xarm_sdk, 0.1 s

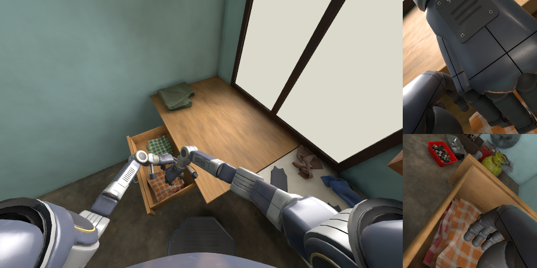R 377 145 721, 2 -3 -100, -50 86 -4, 38, tips 15 20 124, 21 73 126, 4 74 125, -13 74 122, -28 75 109. L 459 193 721, 2 -3 -100, -50 86 -4, 38, tips 15 -20 124, 24 -73 125, 6 -73 125, -10 -40 66, -21 -39 59. Base. Head 0 52. Camera 109 2 1508, 62 0 -79, 0 -100 0
right.set_servo_cartesian([376.6, 145.2, 721.1, -177.9, 0.3, -149.8])
right.set_gripper_position(340)
right.move_thumb(15.1, 20.0, 124.0)
right.move_index(20.9, 73.2, 125.6)
right.move_middle(3.9, 73.6, 125.1)
right.move_ring(-12.7, 74.1, 122.0)
right.move_little(-27.6, 75.5, 109.3)
left.set_servo_cartesian([458.6, 193.1, 721.5, -177.9, -0.2, -149.7])
left.set_gripper_position(336)
left.move_thumb(15.1, -20.2, 124.2)
left.move_index(23.5, -72.9, 125.1)
left.move_middle(6.4, -73.3, 125.0)
left.move_ring(-9.9, -40.5, 66.0)
left.move_little(-21.4, -38.8, 59.3)
base.move(0.0, 0.0, 0.0)
head.move(0.1, 51.9)

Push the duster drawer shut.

right.set_servo_cartesian([375.5, 146.1, 741.4, -178.0, 0.1, -149.8])
right.move_thumb(15.2, 20.1, 124.0)
right.move_index(20.8, 73.7, 125.3)
right.move_middle(4.0, 73.9, 124.7)
right.move_ring(-12.7, 74.1, 121.9)
right.move_little(-27.7, 75.3, 109.1)
left.set_servo_cartesian([456.5, 194.8, 739.7, -177.9, -0.3, -149.7])
left.set_gripper_position(334)
left.move_thumb(14.9, -19.8, 124.1)
left.move_index(24.1, -73.5, 125.5)
left.move_middle(6.3, -73.3, 125.0)
left.move_ring(-9.9, -40.5, 66.1)
left.move_little(-20.9, -39.0, 59.1)
base.move(-0.2, -0.1, 0.0)
